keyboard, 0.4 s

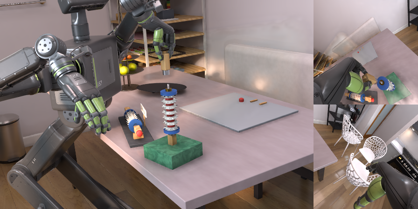R -200 337 950, 0 100 0, 76 0 -65, 96, tips 15 -12 123, 21 106 124, 4 106 125, -13 107 122, -28 104 102. L 9 237 1286, 0 100 0, -77 0 -64, 9, tips 15 -30 124, 15 -63 125, 7 -45 63, -10 -43 56, -22 -42 51. Base. Camera 604, -2 30 95, 100 8 0

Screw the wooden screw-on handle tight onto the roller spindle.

L> d1 f6 s3 x9
